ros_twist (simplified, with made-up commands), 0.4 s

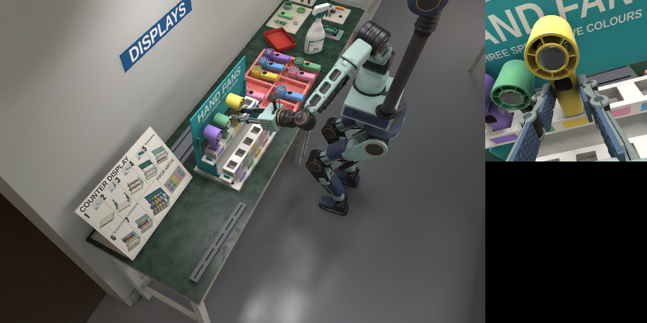R 436 517 223, 93 -3 -36, -3 -100 -1, 34. Base. Camera -24 1387 1266, 27 -52 -81, -89 -45 0

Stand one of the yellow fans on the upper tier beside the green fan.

twist: {linear: {x: 0.026, y: 0.001, z: -0.011}, angular: {x: 0.00, y: -0.06, z: 0.01}}
gripper: {position: 0.024}
cmd_vel: {linear: {x: 0.000, y: 0.000}, angular: {z: 0.000}}
